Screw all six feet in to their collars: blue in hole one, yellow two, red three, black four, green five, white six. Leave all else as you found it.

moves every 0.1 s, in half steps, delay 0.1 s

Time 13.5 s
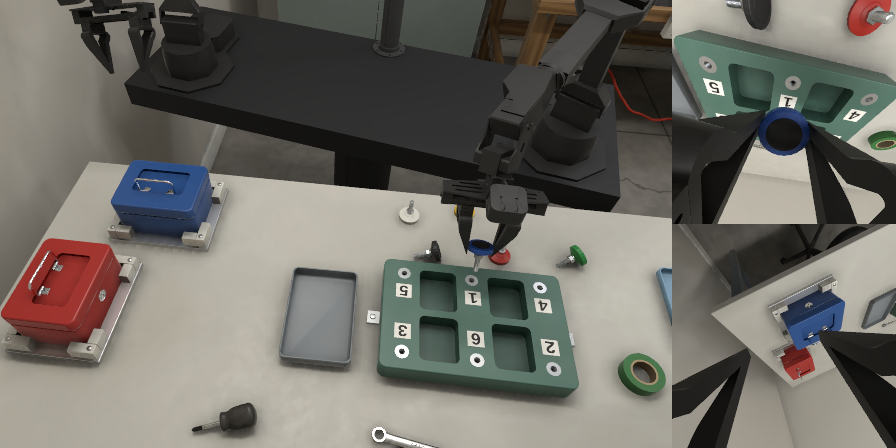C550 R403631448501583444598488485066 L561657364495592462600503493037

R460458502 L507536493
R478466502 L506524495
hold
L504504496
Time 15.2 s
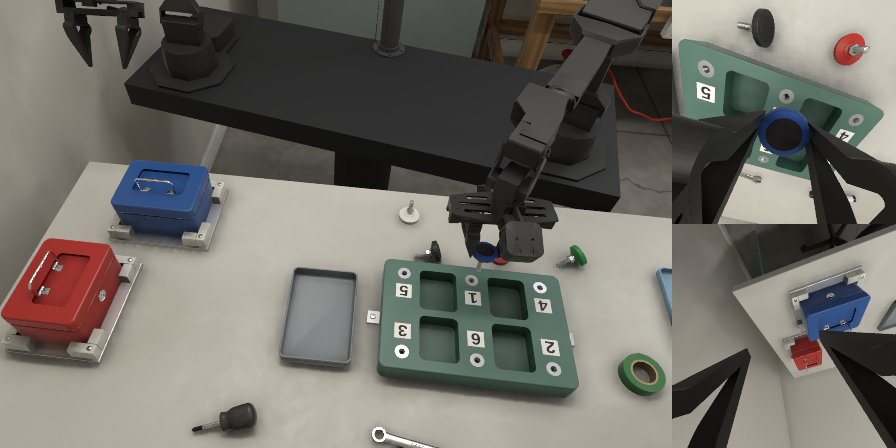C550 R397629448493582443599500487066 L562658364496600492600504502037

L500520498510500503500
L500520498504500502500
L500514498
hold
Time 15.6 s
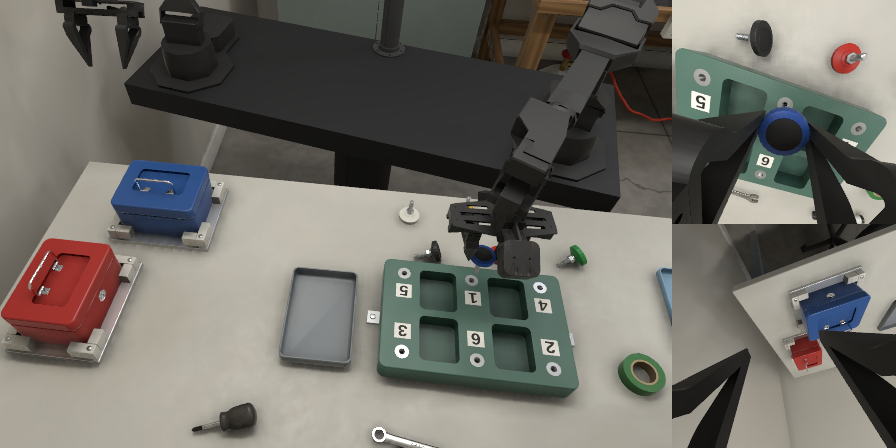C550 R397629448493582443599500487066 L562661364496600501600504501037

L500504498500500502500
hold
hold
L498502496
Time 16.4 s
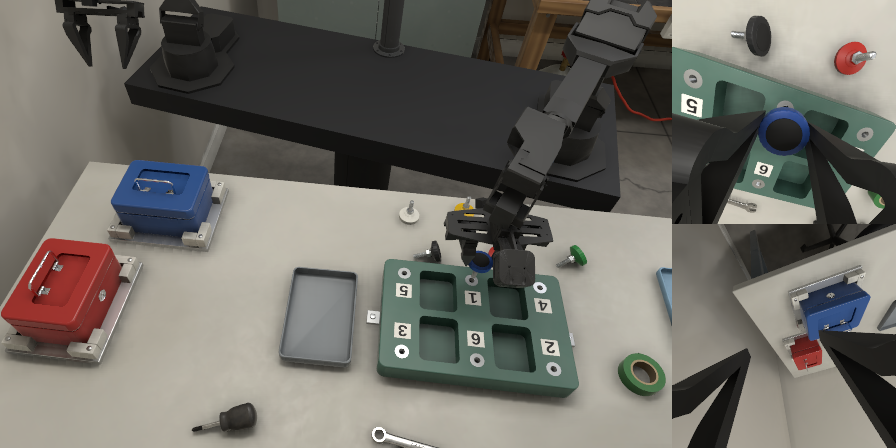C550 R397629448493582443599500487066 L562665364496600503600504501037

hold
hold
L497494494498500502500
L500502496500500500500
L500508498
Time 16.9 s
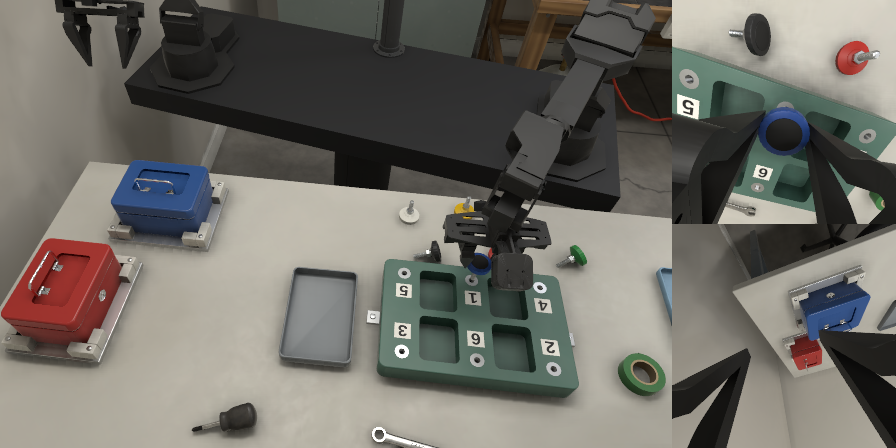C550 R397629448493581443599500487066 L562666364497600504600503501037

L500510498502500500500
L500506498
L500504498500500500500
hold
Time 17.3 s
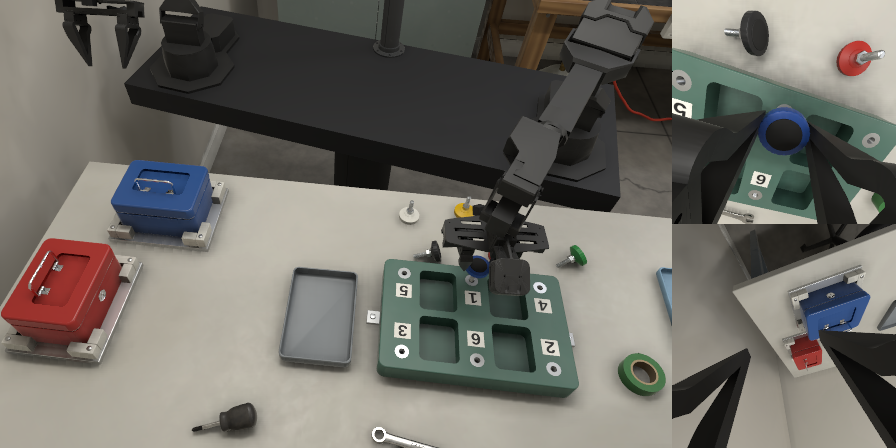C550 R397629448493581442599500487066 L562668364498600505600502501037

hold
L498496496496516500500
L496496496496534500500
L496494498496546500500
L496492498498552500500
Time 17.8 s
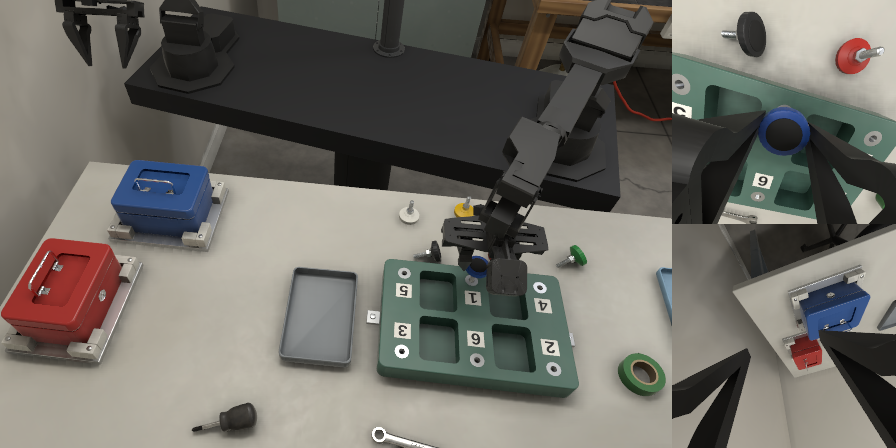C550 R397629448493581442599500487066 L562668364498600505600502495037

L498492498498552500500
L498492498498552500500
L498492498498552500500
L498486498498550500500
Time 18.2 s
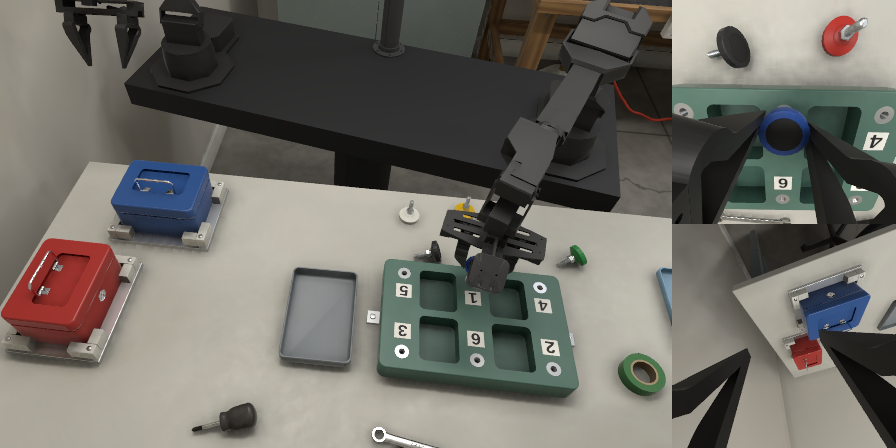C550 R397629448493581442599500487066 L562668364499600505595502468037

L496464498494540503500
L496440496492528505500
L496436496
L496436496490508505500
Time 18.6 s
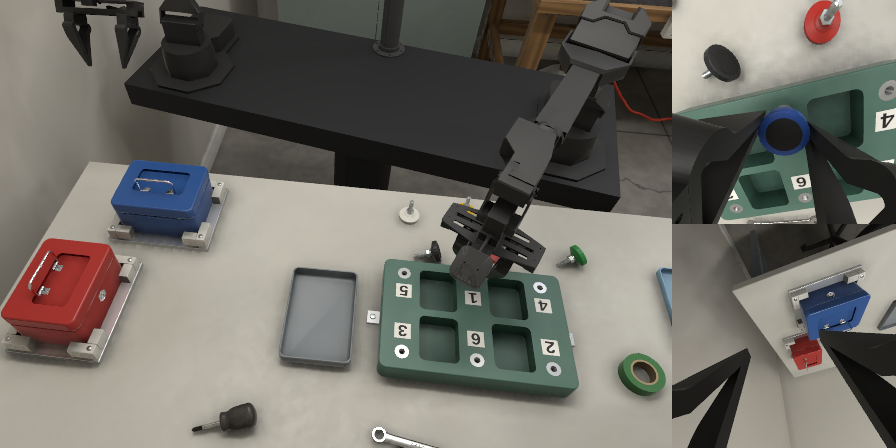C550 R397629448493581442599500487066 L562668365500600505585502447037

hold
hold
L496442496490502505515
L498450496
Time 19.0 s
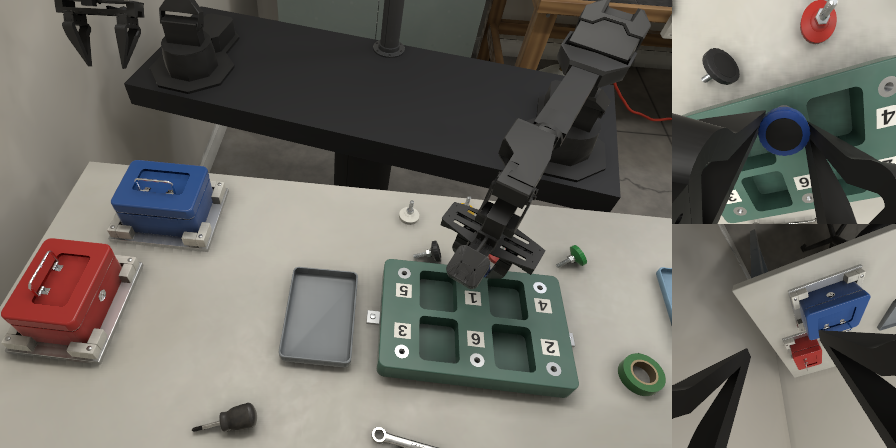C550 R397629448493581442599500487066 L562668365501600506584502445037

L498456496485500511500
L495466494475498518500
L493468493466496523500
L493466489460496528500
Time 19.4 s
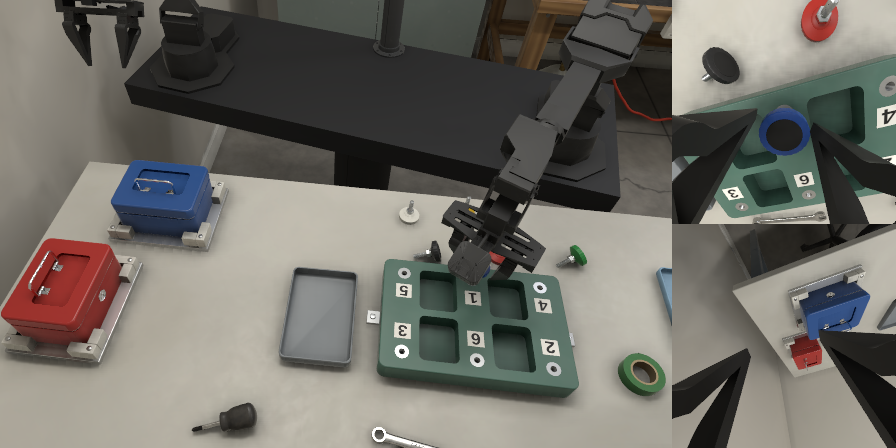C550 R397629448492581442599500487066 L562668365498600502584502445052

L491462487457496532500
L489460487453496532500
L489460487451496534500
L491460487449496535500
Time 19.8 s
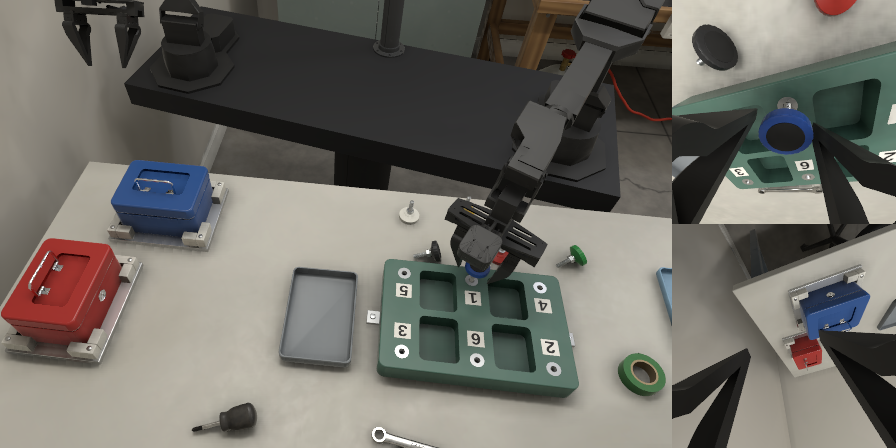C550 R397629448492581442599500487066 L561669363486597483584503447052

L491460487447498535500
L491460485447498535500
L491458487449498535500
L485460485453498532490
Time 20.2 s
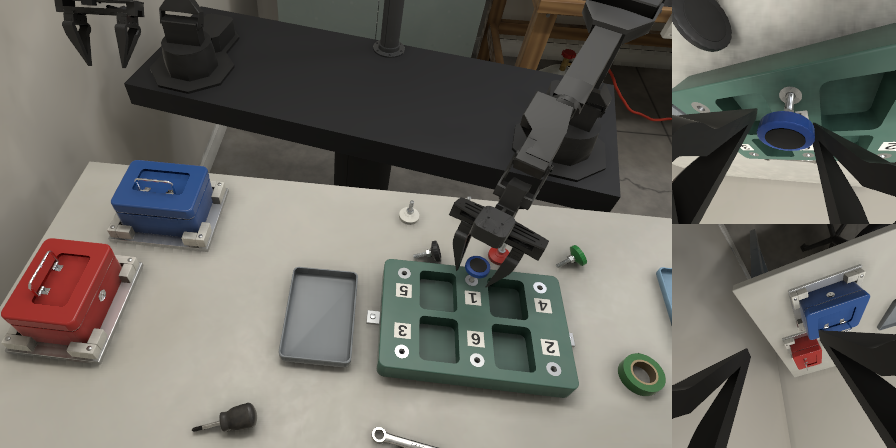C550 R397629448492581442599500487066 L560669361471587461585504447052

L462470475
L441478463479500514500
L466470451489500507500
L501464446491500507500
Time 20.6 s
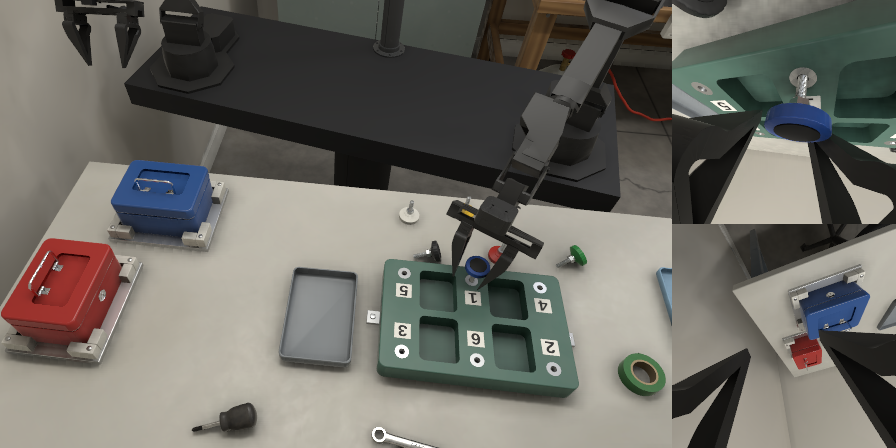C550 R397629448492581442599500487066 L557668358464577448585505448043

L538462477
L565470512
L567474550
L564474569
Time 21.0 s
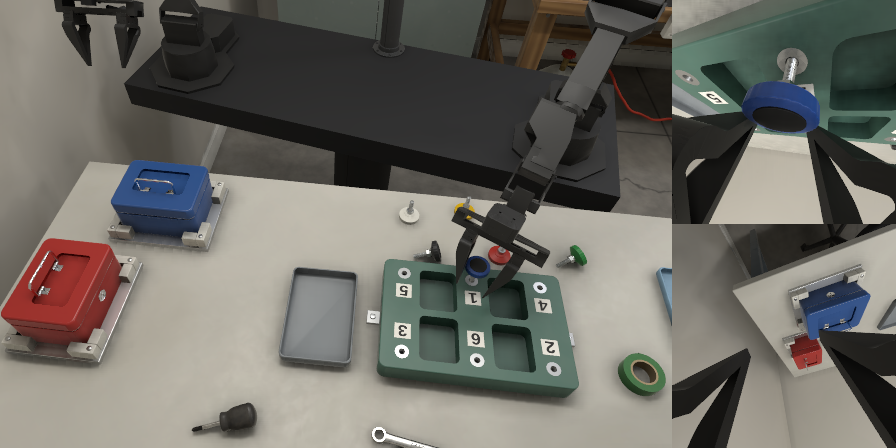C550 R397629448492581442599500486066 L559667356462576448585506447045

L536480565492498501500
L495486553494498499500
L459492516496498498500
L430488478496502498500
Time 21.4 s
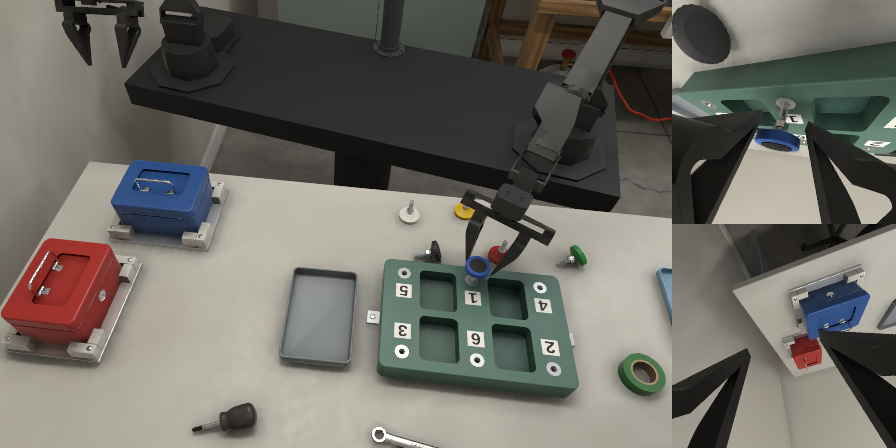C550 R397629448492581442599500487066 L563669366463577447586506449042

L426488440
L423484424
L456470430494508505500
L497456444493506507500
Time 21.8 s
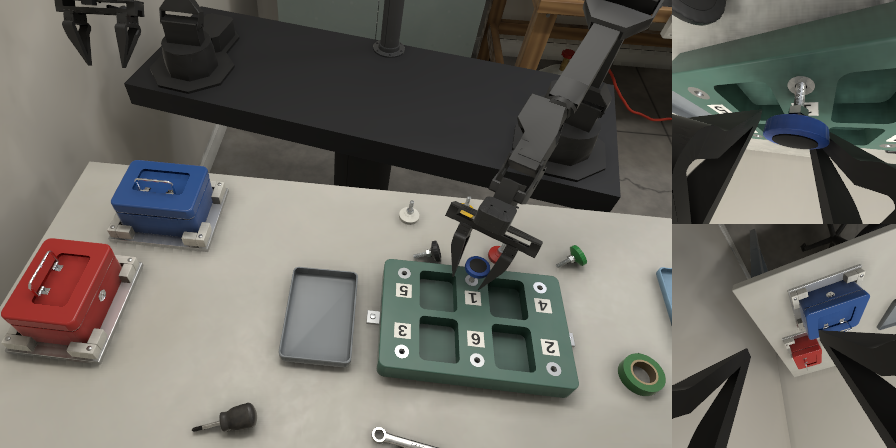C550 R397629448492581442599500487066 L558669359465577447586504450044

L534454479493502509500
L564466514
L566470548
L564472565
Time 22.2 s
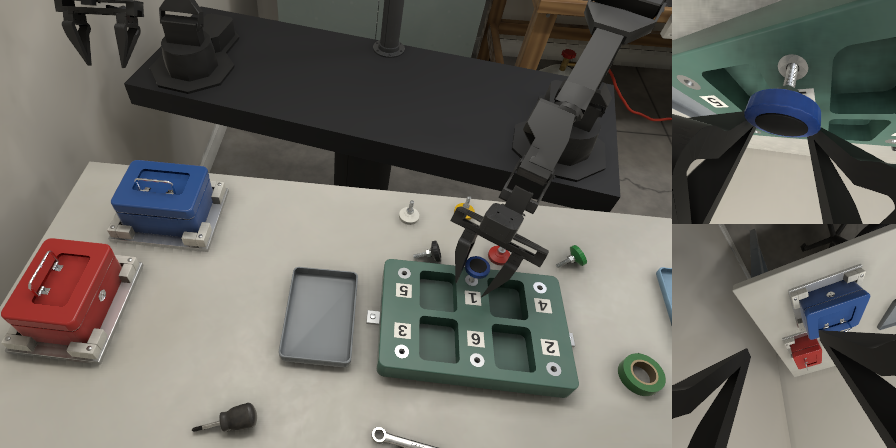C550 R397629448492581442599500486066 L559668357462577448584506446044

L531476561
L492484549494498501500
L457488514496498500500
L432490478
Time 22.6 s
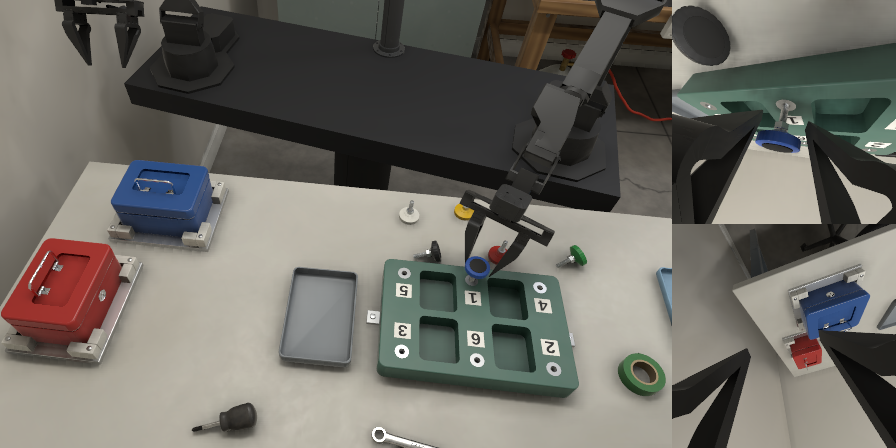C550 R397629448492581442599500486066 L563669366463577447585506448042

L427488442496504500500
L423484424
L456468430494508503500
L495452442493504507500
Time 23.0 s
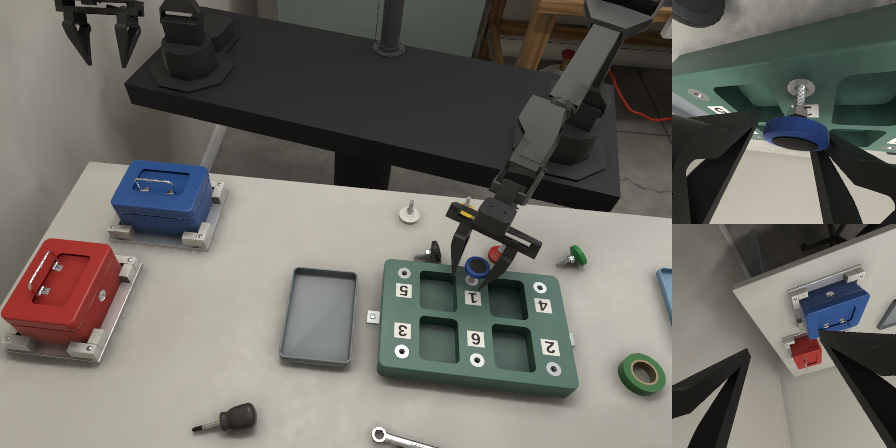C550 R397629448492581442599500487066 L557670358465577447586504448044

L534452479
L557464511493498507500
L550468526
hold
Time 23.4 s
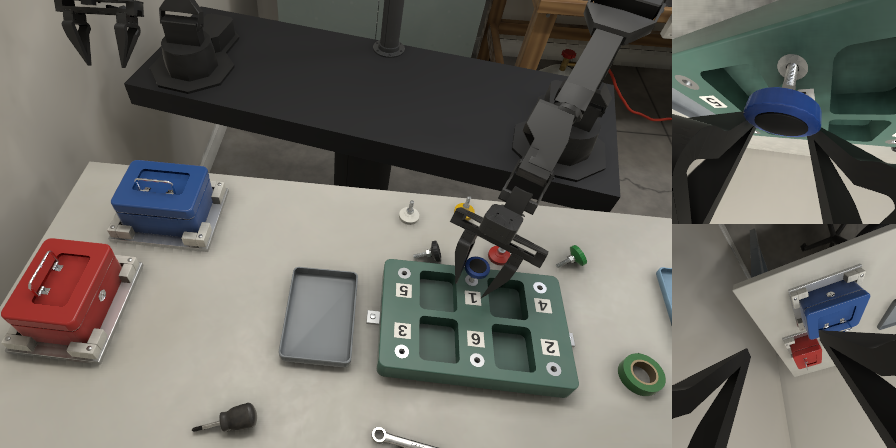C550 R397628448492581442599500486066 L559668356462577448585505447044

hold
hold
hold
hold
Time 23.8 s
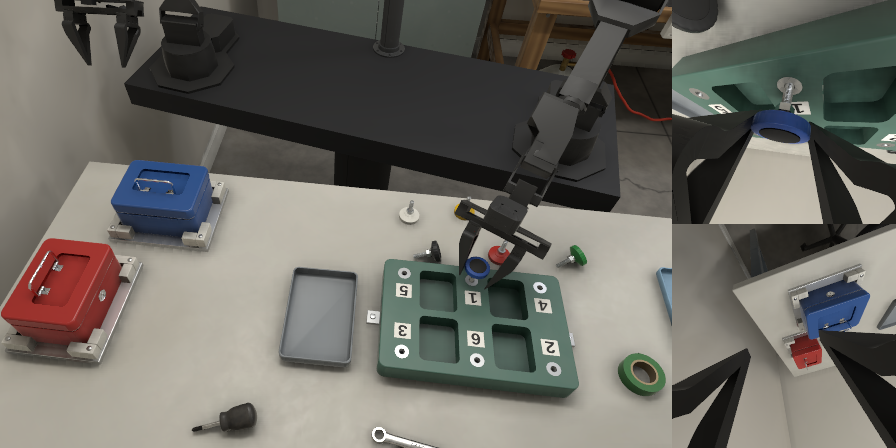C550 R397628448492581442599500486066 L560668359462576448584506446044

hold
L539466509
L547470534
L526476550
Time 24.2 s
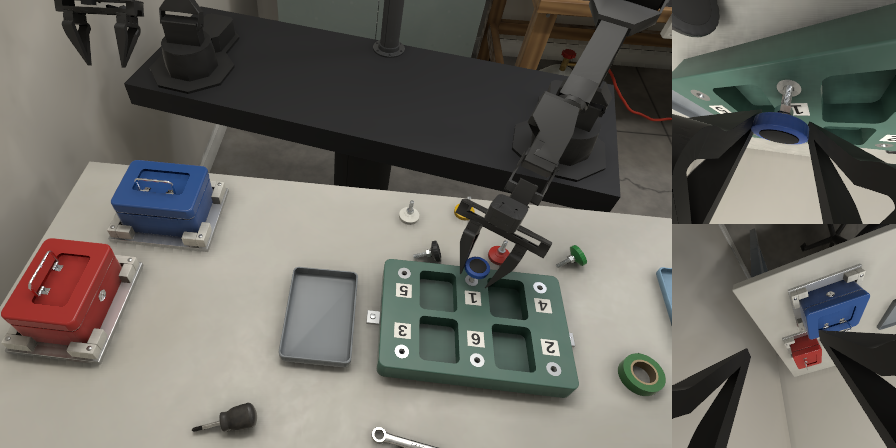C550 R397628448492581442599500486066 L561668361461576448584506446044

L490480545494496501500
L455484512496498500500
L432484476498502500500
L428484438
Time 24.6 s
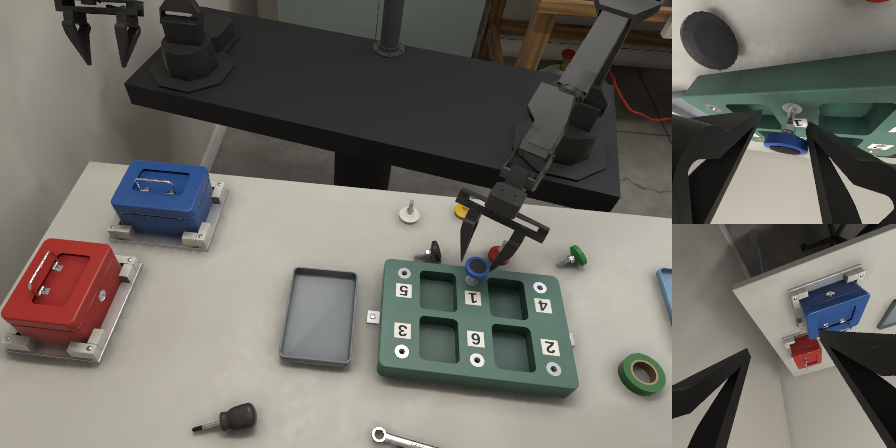C550 R397628448492581442599500486066 L562669366464577447586505450044

L425482422
L455466428492508505500
L497454440491504507500
L536454477
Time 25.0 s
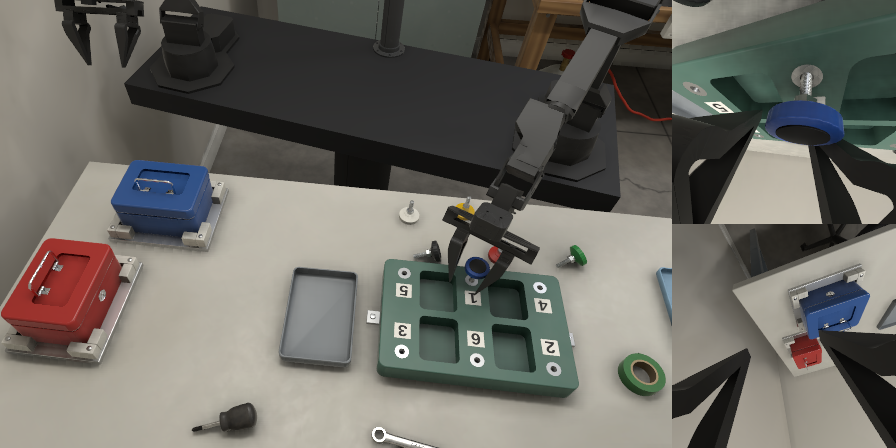C550 R397628448492581442599500486066 L555669356464577447585504447042

L565470512
L568474548
L568474564
L537480561
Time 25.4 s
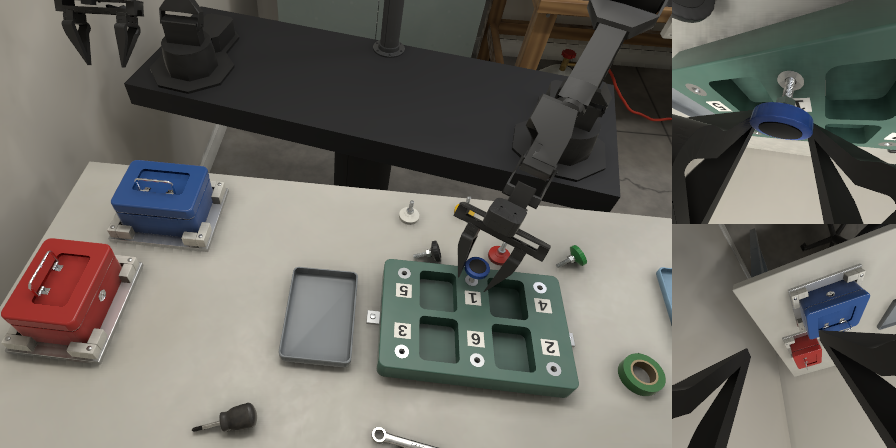C550 R397628448492581442599500486066 L561668359462576448584506447045

L498488546494498501500
L463492509496498500500
L434488476498502500500
L428486438
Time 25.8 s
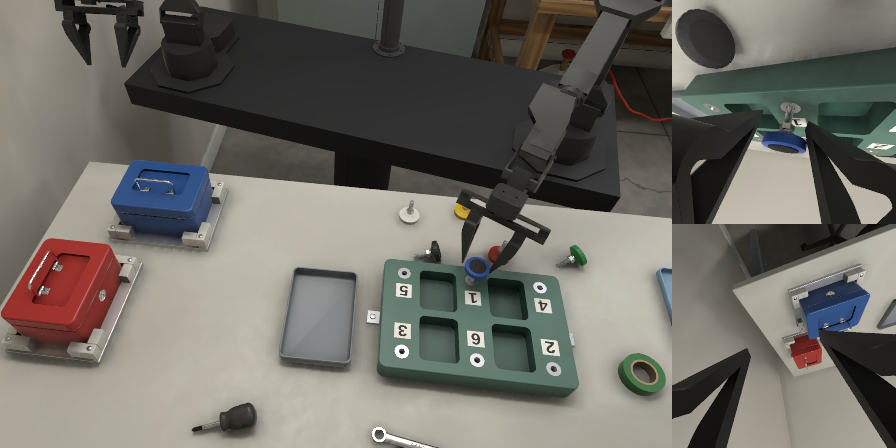C550 R397628448492581442599500486066 L562669366464577447586506449044

L427482424
L459466427494506503500
L501452440491504507500
L538452477
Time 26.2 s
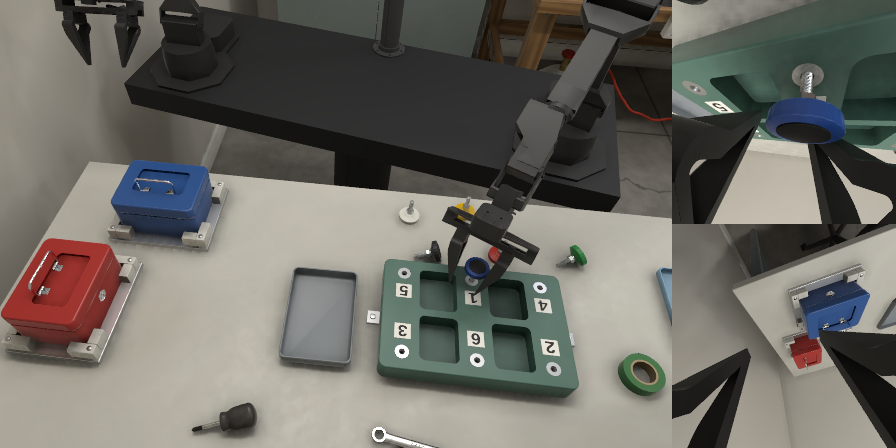C550 R397628448492581442599500486066 L555669356464577448585504447042

L564468514
L567472550
L564476567
L535482561
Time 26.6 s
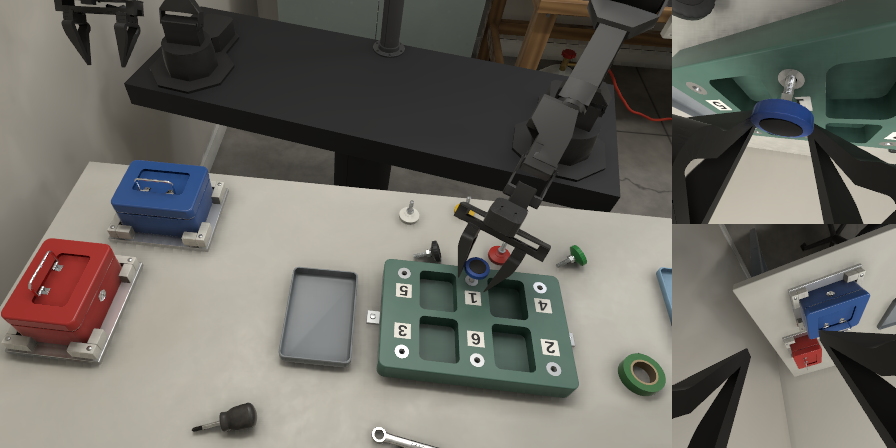C550 R397628448492581442599500486066 L561668359461576448584506446045

L492488549494498499500
L459494512498498498500
L434492476498502498500
L428492440
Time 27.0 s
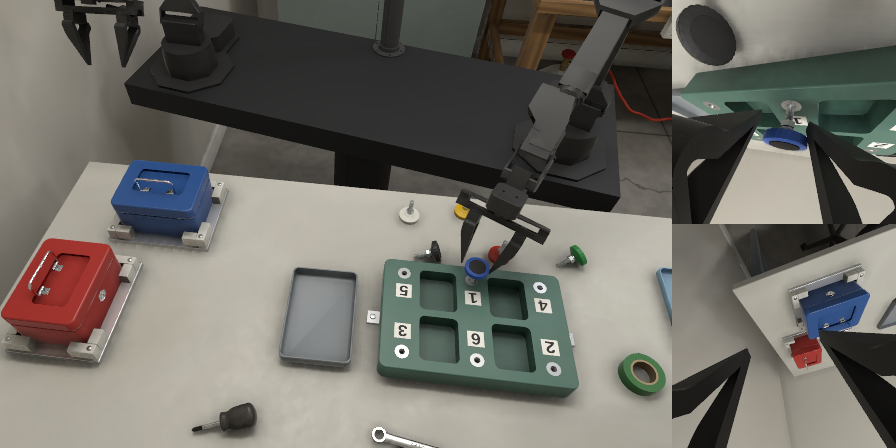C550 R397628448492581442599500486066 L562669365464576447586506450044

L425490426
L460474429494506505500
L501460442495504507500
L540458478493500507500
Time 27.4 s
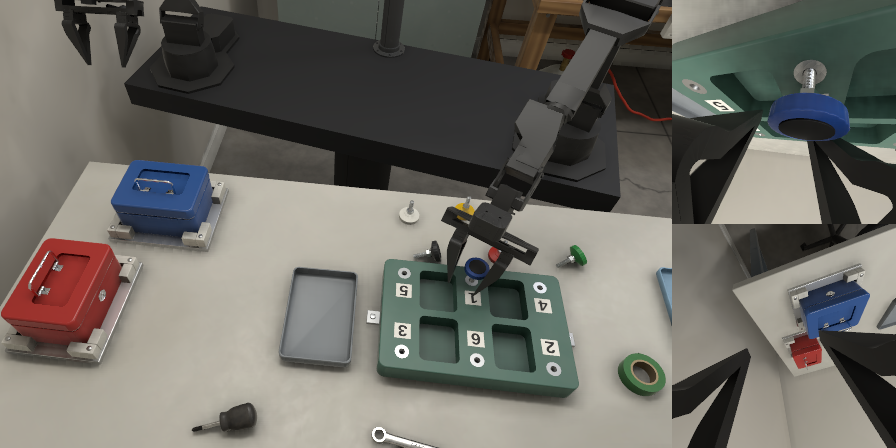C550 R397628448492581442599500486066 L555669355463576447585504447042

R500478502494498501500 L566468514
L567472552
L566474568
L538478563494498501500
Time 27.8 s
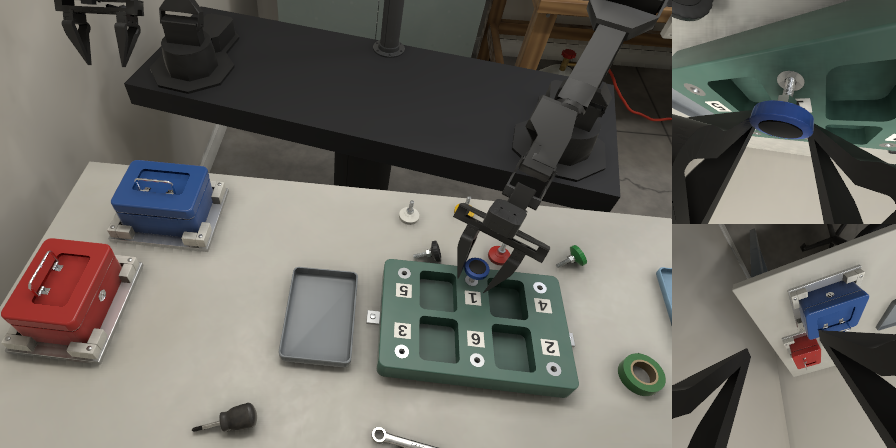C550 R397628449493581442599500487066 L561669359461576448584506447045

L498484550494498501500
L463488513498498498500
L434488478
L428484440
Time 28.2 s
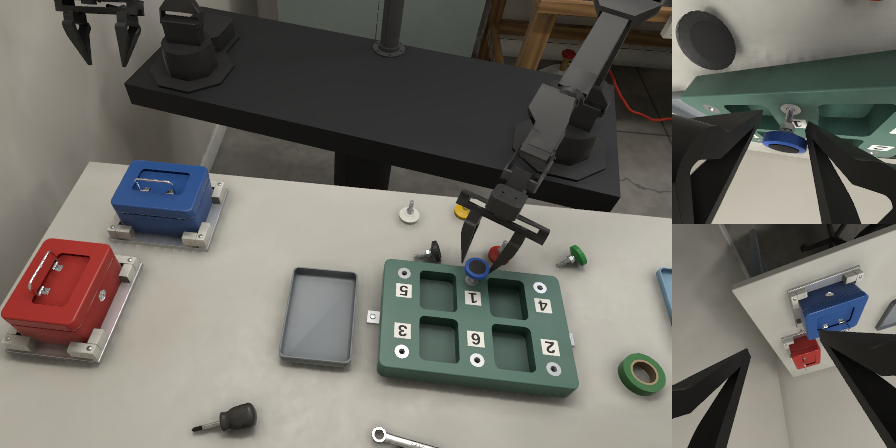C550 R397628449493581442599500487066 L562670366464577447586506449044

L425480422
L457464425492506505500
L499450438493504507500
L536450475491502509500
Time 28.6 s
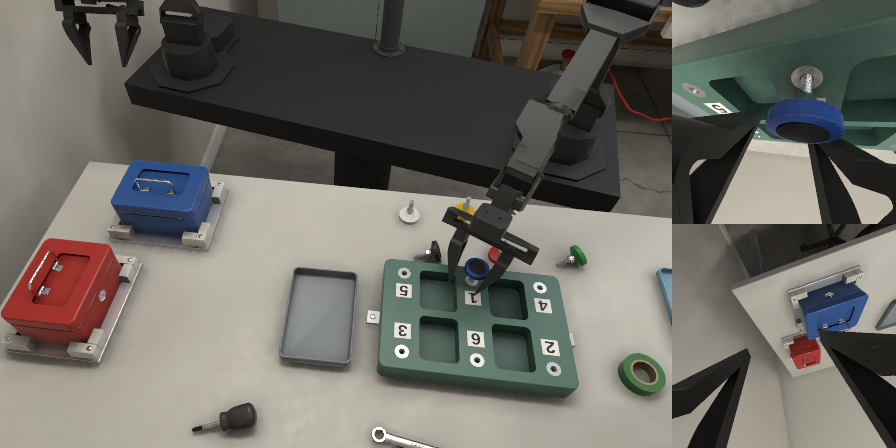C550 R397628449493581442599500487066 L555669356464577447585504447042

L561466509
L550468526
L540468521
hold
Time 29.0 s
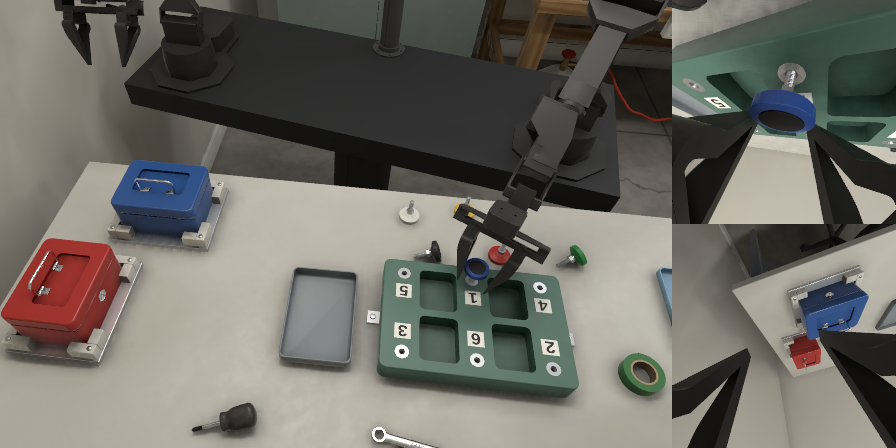C550 R397628449493581442599500487066 L559668356461576448584506447045

L529468489492496501500
hold
L527468484
L529468487
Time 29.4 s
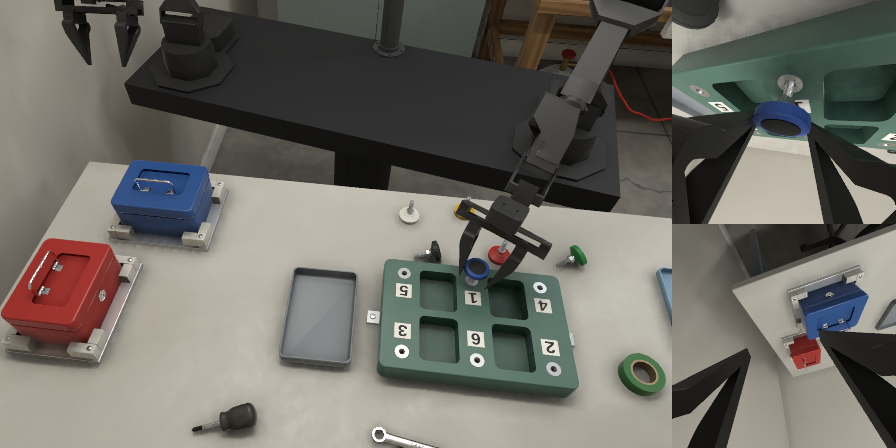C550 R397628449493581442599500487066 L560668359461576448584507446045

L543472508492498499500
L553478531
L528484548
L496492547494496499507
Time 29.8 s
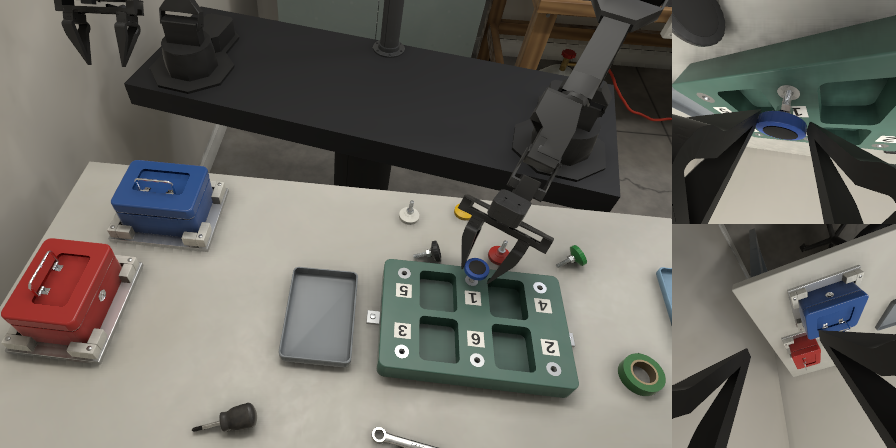C550 R397628449493581442599500487066 L563668363461576448584506446045

L461498511498498498500
L433496474498502498500
L428494438
L425492426
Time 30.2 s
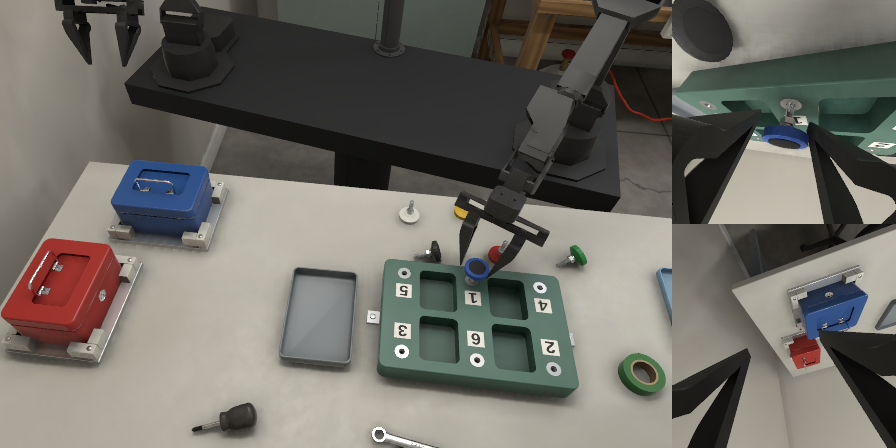C550 R397628448493581442599500487066 L561669363465577446586505450045

L460476431496506504500
L501460444495504507500
L538458477
L563466511495496507500
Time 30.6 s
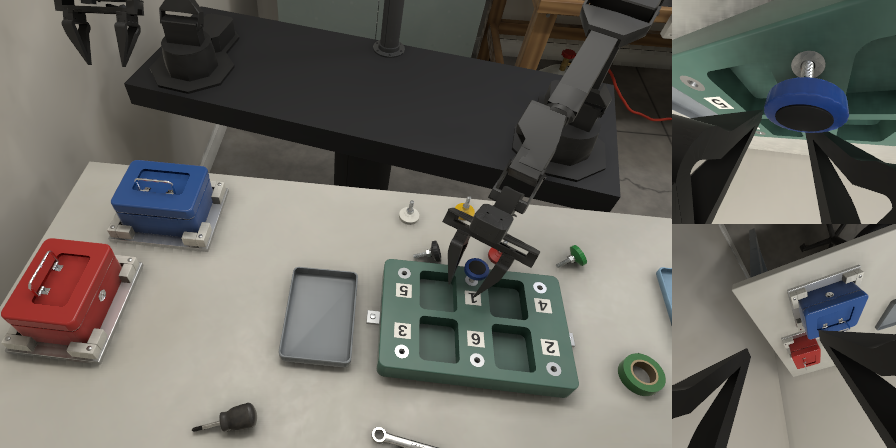C550 R397628449493581442599500487066 L556668354463576447584504446042

L564472547
L566476564
L538480563492498501500
L499486552494498499500
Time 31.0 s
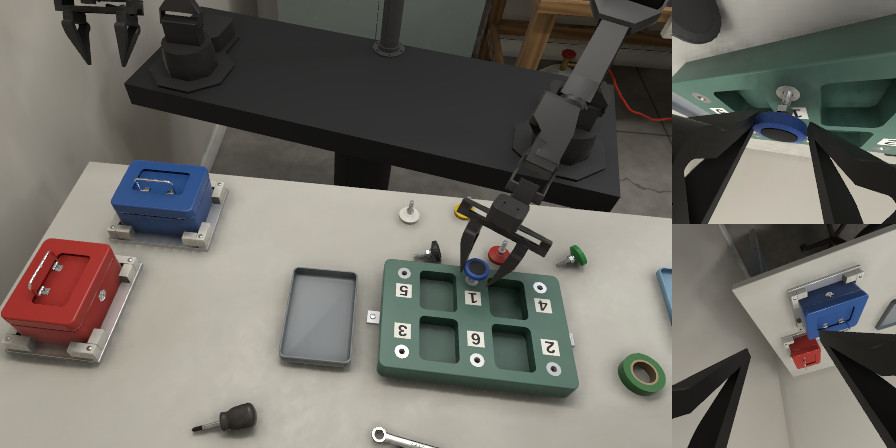C550 R397628449493581442599500487066 L562669362461576448584506446045

L463492515496498498500
R498480502 L436492476496502498500
L430490438
L427488422
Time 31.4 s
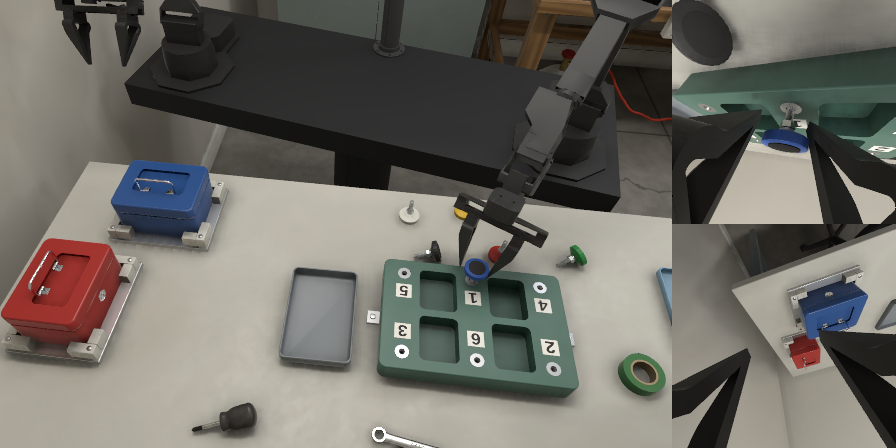C550 R397628448493581442599500487066 L561670363465577447586505450044

L457472425494506505500
L499458440493504507500
L536458477
L564470514
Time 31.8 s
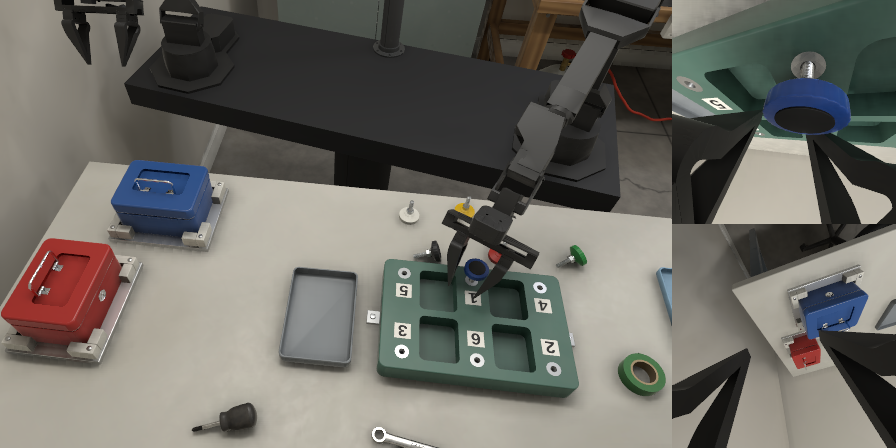C550 R397628449493581442599500487066 L556669354463576447584504446042

L565474553
L566474568
L536478563
L494482551494498501500
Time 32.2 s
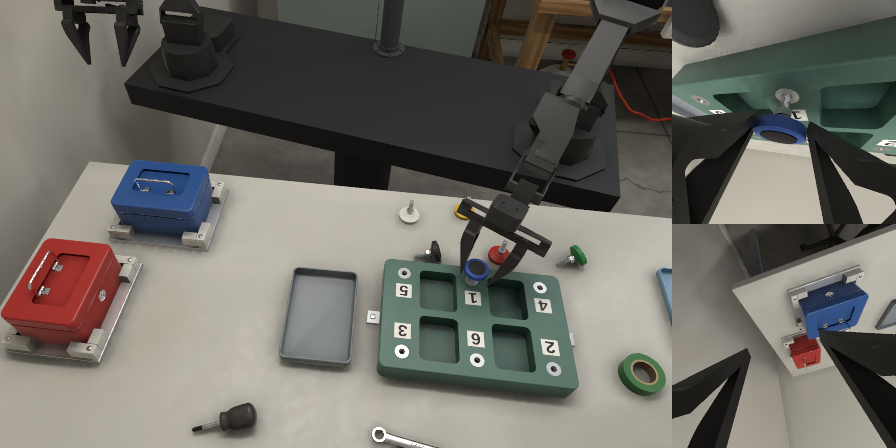C550 R397628449493581442599500487066 L562670362461576448584506446045

L461488513496498500500
L436486478496502500500
L430484440
L429482422
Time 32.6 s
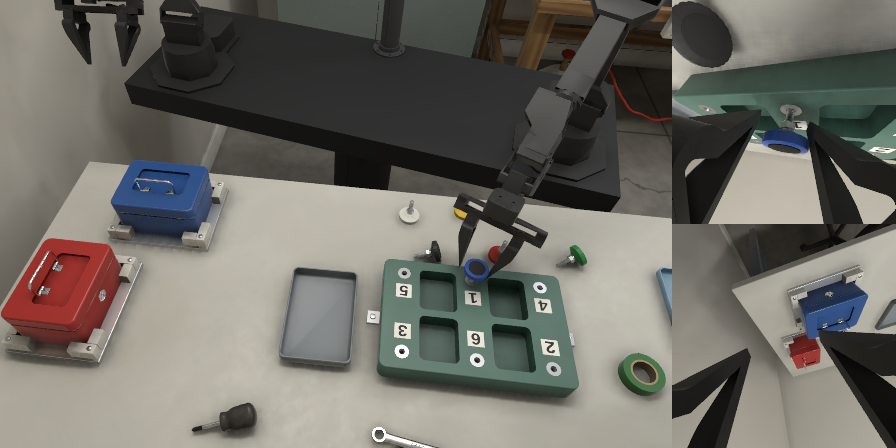C550 R397628448493581442599500487066 L561671364465577447586505450045

L459464425492506505500
L501446438491504507500
L538448475
L564466514
